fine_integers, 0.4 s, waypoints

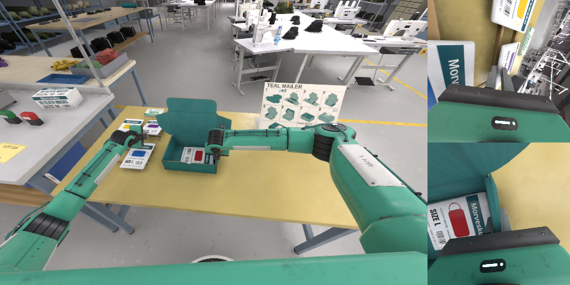R 638 -42 18, 37 -5 -93, -14 -99 0, 9. L 788 354 45, 80 -10 -59, 59 -6 80, 12. Base. Camera 135 -2 646, 69 -3 -72, -4 -100 0
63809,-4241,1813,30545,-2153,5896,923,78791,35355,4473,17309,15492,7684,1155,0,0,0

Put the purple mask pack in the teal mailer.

63890,-4285,1659,30499,-2149,6133,653,79704,35335,7772,16125,14462,8617,34,-4,3,4
